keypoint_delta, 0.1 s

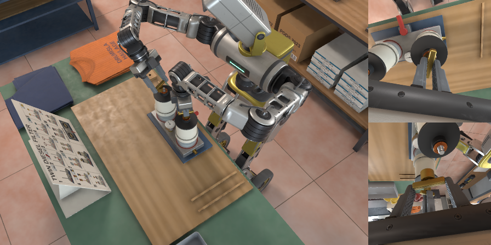R -114 973 845, 47 82 -33, 56 1 83, 57. L -17 1011 746, 6 100 2, 13 1 -99, 11. Base. Camera 1262, -2 82 57, 100 2 0

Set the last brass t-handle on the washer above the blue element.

R505511518519502518498500512 L499504499500500511502500489 B500500500
